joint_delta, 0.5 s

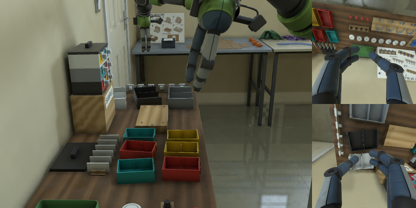R joints 24 25 71 -29 -75 -124, 583 -492 256, -1 7 -100, -21 97 7, 24, tips 0 -21 145, 12 20 146, -12 20 146. L joints 26 -5 130 -30 -93 -120, 413 427 376, 25 0 -97, -2 100 -1, 22, tips 0 20 145, 12 -19 146, -12 -19 146. Torso joints 827. Base. Camera 453 999 542, 6 -94 -35, -100 -5 -3

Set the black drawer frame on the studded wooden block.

R500500500500500500501t500499500i500500500m500500500 L500500500500501500501t500500500i500500500m500500500 B503519498
